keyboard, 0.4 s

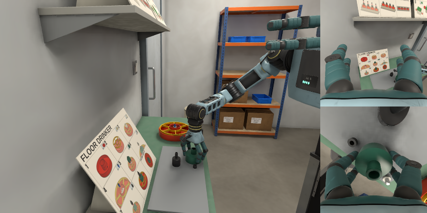R 156 526 842, 0 100 0, -65 0 76, 63, tips 19 -39 131, 19 40 131, -19 40 131, -19 -39 131. L 238 -7 448, -89 7 45, 45 -1 89, 112, tips 19 66 131, 19 -66 131, -19 -66 131, -19 66 131. Base. Camera 560, 0 31 95, 100 1 0

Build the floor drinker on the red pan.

R> r6 x16 thumb -1 -1 1 index 0 -2 0 middle 0 -1 1 ring 0 1 0
